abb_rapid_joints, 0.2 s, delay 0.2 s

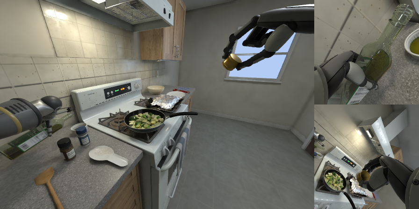R joints 135 48 -81 113 -78 35 -166, 533 10 447, 36 53 -77, 31 71 63, 24, tips 13 21 104, 21 57 105, 6 58 105, -9 36 47, -19 35 42. L joints 124 101 -105 82 42 -91 73, 350 765 106, -20 8 -98, 10 -99 -10, 58, tips 13 -3 106, 18 -76 107, 4 -72 107, -10 -74 102, -23 -75 92. Torso joints 214. Head 28 22. Camera 224 44 441, 82 43 -37, 47 -88 0
T_ROB_R: MoveAbsJ [135.5,48.1,-80.7,113.2,-77.6,34.6,-166.3], vmax, fine, tool0;
T_ROB_R: g_MoveTo 24.2;
T_ROB_R: Set_thumb [13.4,20.7,104.1];
T_ROB_R: Set_index [21.2,57.4,105.2];
T_ROB_R: Set_middle [5.7,57.7,105.1];
T_ROB_R: Set_ring [-8.9,35.7,47.0];
T_ROB_R: Set_little [-18.5,35.3,42.3];
T_ROB_L: MoveAbsJ [123.8,101.1,-104.9,82.1,42.2,-91.4,72.8], vmax, fine, tool0;
T_ROB_L: g_MoveTo 58.1;
T_ROB_L: Set_thumb [13.4,-3.1,106.0];
T_ROB_L: Set_index [17.7,-76.0,106.7];
T_ROB_L: Set_middle [4.0,-71.5,106.9];
T_ROB_L: Set_ring [-10.4,-74.1,102.5];
T_ROB_L: Set_little [-23.2,-74.7,91.9];
Set_torso [214.4];
Set_head [28.0,22.0];

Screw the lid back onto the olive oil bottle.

T_ROB_R: MoveAbsJ [135.2,48.2,-80.8,113.3,-77.6,34.4,-166.5], vmax, fine, tool0;
T_ROB_R: g_MoveTo 9.3;
T_ROB_R: Set_thumb [17.1,52.9,91.0];
T_ROB_R: Set_index [17.6,40.5,99.2];
T_ROB_R: Set_middle [4.9,42.7,99.1];
T_ROB_R: Set_ring [-9.1,35.9,46.9];
T_ROB_R: Set_little [-18.1,35.3,42.2];
T_ROB_L: MoveAbsJ [129.1,105.9,-94.8,84.3,39.7,-80.6,51.9], vmax, fine, tool0;
T_ROB_L: g_MoveTo 43.2;
T_ROB_L: Set_thumb [11.1,-36.1,103.0];
T_ROB_L: Set_index [18.8,-67.3,107.7];
T_ROB_L: Set_middle [3.6,-55.9,103.8];
T_ROB_L: Set_ring [-10.3,-73.0,102.5];
T_ROB_L: Set_little [-22.7,-71.2,93.0];
Set_torso [215.4];
